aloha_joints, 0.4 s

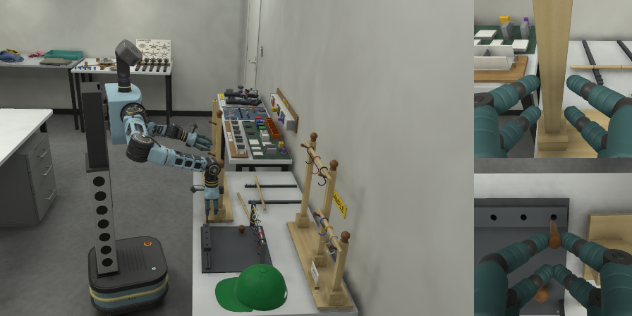R joints 99 99 -118 98 85 -70 -76, 346 -542 96, 2 0 -100, 24 97 0, 8, tips 19 -10 131, 19 14 131, -19 6 130, -19 -6 130. L joints 20 25 -63 121 -28 -66 151, 489 -3 178, 91 -23 -35, -25 -97 0, 25, tips 19 20 129, 19 -21 130, -19 -21 131, -19 20 131. Torso joints 703. Base. Camera -102 -2004 1060, 32 85 -42, 94 -33 5
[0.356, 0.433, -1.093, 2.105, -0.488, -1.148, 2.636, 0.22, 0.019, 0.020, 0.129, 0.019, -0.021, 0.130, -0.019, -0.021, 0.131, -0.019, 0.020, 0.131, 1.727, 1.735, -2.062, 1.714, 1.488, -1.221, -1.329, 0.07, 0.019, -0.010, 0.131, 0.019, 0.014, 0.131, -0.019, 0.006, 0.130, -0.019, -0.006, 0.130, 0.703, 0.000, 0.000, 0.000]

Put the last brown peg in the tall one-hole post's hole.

[0.406, 0.769, -1.048, 2.299, -0.224, -0.798, 2.615, 0.41, 0.019, 0.030, 0.130, 0.019, -0.031, 0.131, -0.019, -0.031, 0.131, -0.019, 0.031, 0.131, 1.856, 1.951, -1.804, 1.956, 1.422, -1.461, -1.292, 0.00, 0.019, -0.002, 0.127, 0.019, 0.000, 0.125, -0.019, -0.005, 0.125, -0.019, 0.005, 0.125, 0.704, 0.000, 0.000, 0.000]
